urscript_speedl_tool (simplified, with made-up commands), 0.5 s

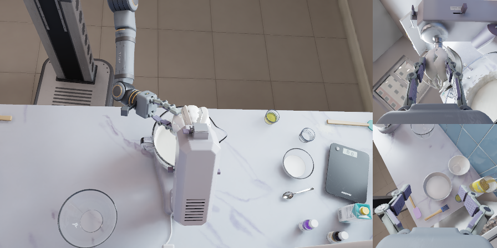R -690 939 306, 58 77 -26, -51 9 -85, 106. L 82 984 418, 72 -41 -56, -4 79 -62, 44. Camera 2082, 11 92 38, 99 -12 0

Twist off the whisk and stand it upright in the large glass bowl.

right: speedl(in_tool([0.001, 0.000, 0.001, 0.00, 0.00, 0.00]), a=5)
right: rq_move(0)
left: speedl(in_tool([-0.001, 0.001, 0.001, 0.01, 0.00, -0.01]), a=5)
left: rq_move(246)
